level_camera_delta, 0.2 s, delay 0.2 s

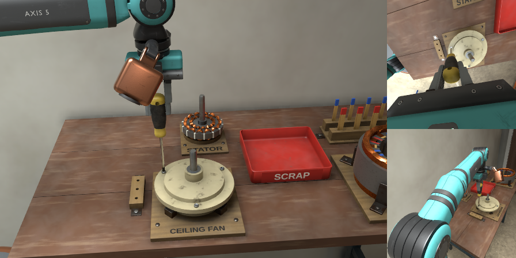R -86 411 733, 0 100 -5, 100 0 5, 31. Camera 639, -1 53 84, 100 3 0

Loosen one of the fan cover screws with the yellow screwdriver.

R499501500501378500491
